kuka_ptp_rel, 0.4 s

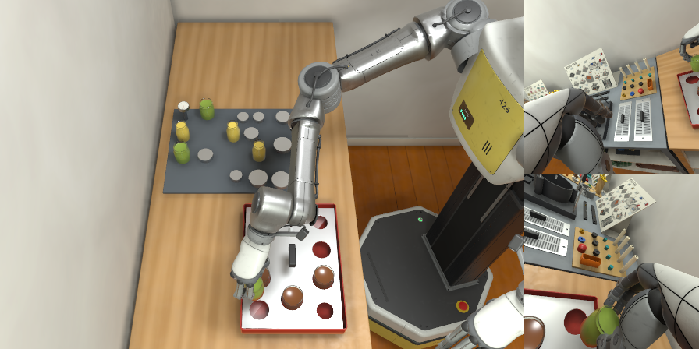R joints 77 12 -77 68 59 -49 34, 727 172 140, -1 -1 -100, 71 71 -1, 36, tips 14 23 134, 26 76 135, 7 76 135, -11 46 60. L joints 66 131 -65 133 -91 52 -133, 384 450 362, 0 0 -100, -95 -30 0, 104, tips 9 10 133, 25 -112 135, 6 -113 135, -11 -113 131. Torso joints 791. Base. Camera 809 595 1268, -13 -54 -83, -97 24 0

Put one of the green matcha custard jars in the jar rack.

R: PTP_REL {A1 -0.96, A2 -4.95, A3 -0.62, A4 -6.15, A5 -0.75, A6 2.42, A7 -1.30}
R: GRIP(21.8)
L: PTP_REL {A1 0.02, A2 -0.12, A3 0.21, A4 0.10, A5 -0.08, A6 0.23, A7 0.25}
